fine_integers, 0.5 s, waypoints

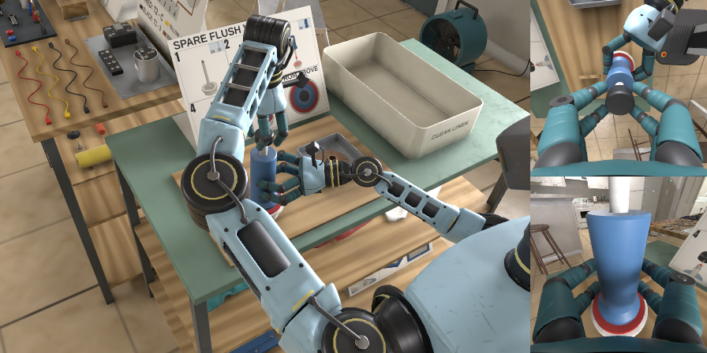R 559 124 915, 43 88 -18, 90 -44 0, 47, tips 19 -31 130, 19 32 131, -19 32 131, -19 -32 130. L 563 127 1038, 0 0 -100, -100 -3 0, 31, tips 19 25 130, 19 -22 130, -19 -21 130, -19 22 130. Base. Camera -114 444 1676, 63 -30 -71, -41 -91 3
55894,12354,91507,-16945,-10612,-14205,4734,1920,-3138,12978,1857,3216,13053,-1857,3181,13064,-1857,-3163,13042,56277,12717,103828,-22541,21866,-25,3076,1877,2466,12992,1857,-2231,13008,-1857,-2138,12969,-1857,2242,12968,0,0,0

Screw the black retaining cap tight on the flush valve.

55911,12320,90306,-17055,-10659,-14057,3274,1871,-684,12198,1857,-751,11444,-1857,-809,11365,-1857,817,11357,56380,12812,103688,-30522,7366,10,4256,1878,2916,13088,1857,-2908,13066,-1857,-2908,13022,-1857,2894,13118,-8,-15,2
